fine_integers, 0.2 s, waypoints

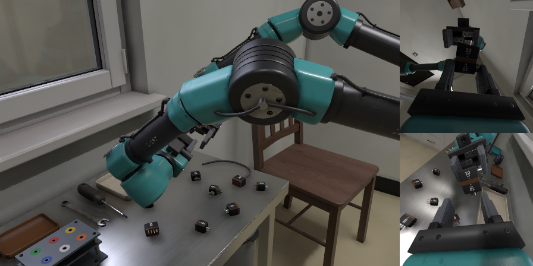R 709 124 896, 1 95 -32, 88 15 45, 55. L 700 203 924, 4 -99 16, 80 13 58, 45. Camera 267 917 1313, 43 -81 -41, -89 -46 -3
70948,12403,89613,-11153,-18565,-13355,5547,69997,20303,92371,12771,6806,-7422,4514

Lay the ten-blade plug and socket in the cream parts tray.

69577,11362,89480,-12774,-19296,-12089,4547,71891,19850,91310,14767,6790,-4619,3532
